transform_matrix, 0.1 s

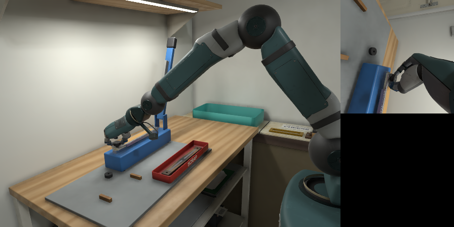R 712 57 111, 51 -45 -73, 66 75 0, 11, tips 16 28 124, 16 66 125, 6 43 74. Base. Camera 100 649 435, 52 -81 -26, -85 -53 -4
matrix: -0.552 0.659 0.510 0.712 0.485 0.752 -0.447 0.057 -0.679 0.001 -0.735 0.111; gripper: 0.011; thumb: 0.016 0.028 0.124; index: 0.016 0.066 0.125; middle: 0.006 0.043 0.074
base: 0.000 0.000 0.000

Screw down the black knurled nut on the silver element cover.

matrix: -0.553 0.658 0.510 0.713 0.486 0.753 -0.445 0.057 -0.677 0.002 -0.736 0.110; gripper: 0.000; thumb: 0.019 0.058 0.111; index: 0.021 0.037 0.112; middle: 0.006 0.043 0.071
